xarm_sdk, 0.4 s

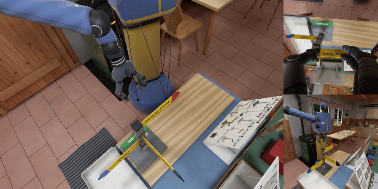R 669 -259 1205, 30 14 -94, -43 90 0, 67, tips 0 -45 177, 15 44 178, -15 44 178. Base. Camera 1137 -293 1922, -52 8 -85, 30 95 -10
arm.set_servo_cartesian([669.2, -258.7, 1205.0, 179.8, 19.4, -154.8])
arm.set_gripper_position(372)
arm.move_thumb(0.0, -45.3, 176.6)
arm.move_index(15.2, 44.0, 177.9)
arm.move_middle(-15.2, 43.8, 178.2)
base.move(0.0, 0.0, 0.0)

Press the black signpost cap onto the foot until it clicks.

finish()
